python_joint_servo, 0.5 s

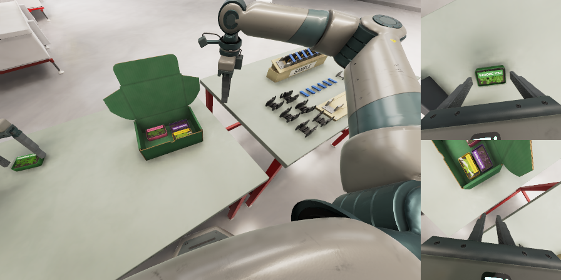R joints 99 45 -89 104 98 -95 2, 595 -243 176, -1 0 -100, 85 -53 0, 30. L joints 84 55 -88 61 89 -93 6, 650 573 35, -13 0 -99, 0 -100 0, 111. Torso joints 655. Base. Camera 129 -23 552, 58 -20 -79, -32 -95 0
right.servo_j([1.732, 0.778, -1.562, 1.819, 1.712, -1.662, 0.034])
right.gripper.move(0.030)
left.servo_j([1.466, 0.960, -1.541, 1.056, 1.557, -1.619, 0.098])
left.gripper.move(0.111)
torso.move(0.655)
base.move(0.000, 0.000, 0.000)

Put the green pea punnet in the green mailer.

left.servo_j([1.441, 0.952, -1.540, 1.043, 1.549, -1.599, 0.098])
left.gripper.move(0.106)
